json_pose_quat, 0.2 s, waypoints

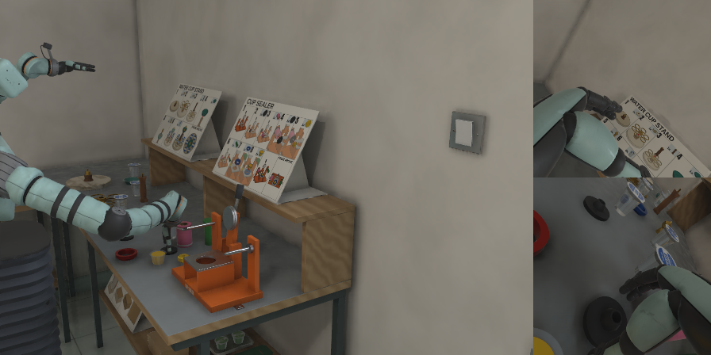R 549 -129 25, -1 0 -100, 26 96 0, 72, tips 13 -3 104, 18 81 105, 3 82 105. L 447 329 597, 87 -47 -15, -47 -88 4, 81, tips 13 10 103, 18 -89 104, 3 -89 105. Base. Camera -50 -1712 731, 51 81 -27, 85 -53 0
{"right": {"position": [0.549, -0.129, 0.025], "rotation": [0.002, -0.134, -0.991, 0.001], "gripper": 0.072, "thumb": [0.013, -0.003, 0.104], "index": [0.018, 0.081, 0.105], "middle": [0.003, 0.082, 0.105]}, "left": {"position": [0.447, 0.329, 0.597], "rotation": [0.171, 0.737, -0.171, 0.631], "gripper": 0.081, "thumb": [0.013, 0.010, 0.103], "index": [0.018, -0.089, 0.104], "middle": [0.003, -0.089, 0.105]}, "base": [0.000, 0.000, 0.000]}

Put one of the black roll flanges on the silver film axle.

{"right": {"position": [0.549, -0.129, 0.014], "rotation": [0.001, -0.134, -0.991, 0.001], "gripper": 0.071}}
